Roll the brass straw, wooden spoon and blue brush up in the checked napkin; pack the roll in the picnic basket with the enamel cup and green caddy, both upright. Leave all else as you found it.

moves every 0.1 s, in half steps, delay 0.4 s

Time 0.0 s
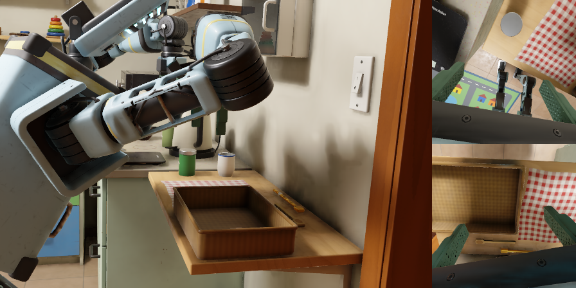C511 R498544523500600500451500587110e510508449 L467537617499600500550500413110e402502651

hold
B499499494
B498496480
B496492463
B494490449
B492488441
B492488442
B494490450
B496493464
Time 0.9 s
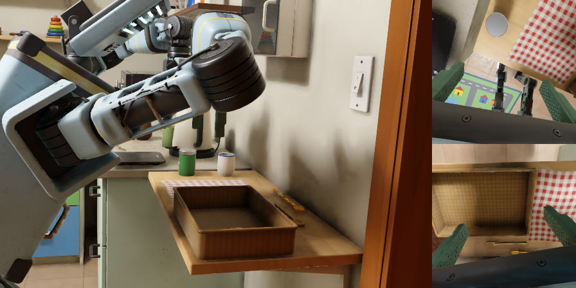C511 R498544512500600500458500591110e506508440 L474538608499600500542500409110e409502648

B498497482
hold
hold
hold
hold
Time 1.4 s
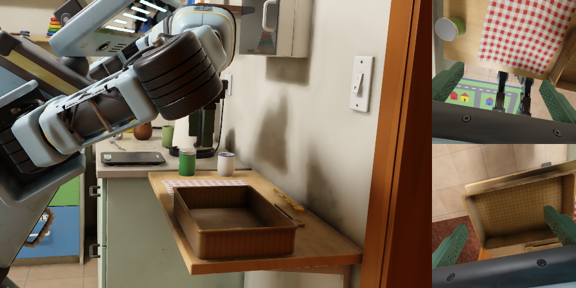C511 R494544485500600501475499597110e488508412 L489537584499600500525501403110e434502635

hold
hold
hold
R509506505500508500495 L511508497499492498496
R523514508500520500483 L525520491497482497485
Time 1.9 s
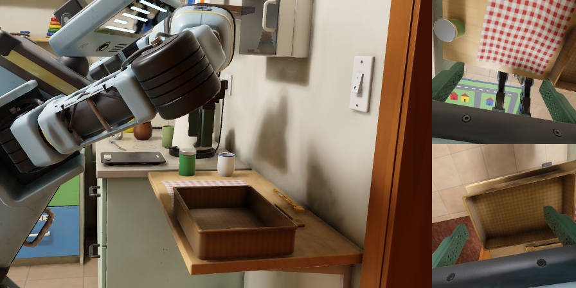C511 R494544486500600501475499597110e487508411 L489537584499600500525500403110e435502635

R537524515498534501500 L542536485495468495500
R551530518498548501488 L558548479494456490488
R558534522498554501500e516502525 L567552477494450490500
R560536523498556501487e517502530 L569554476494448490487
R560538523498556501500e518504532 L572556474493446488500
R559538525498556501487 L571558476493446488488
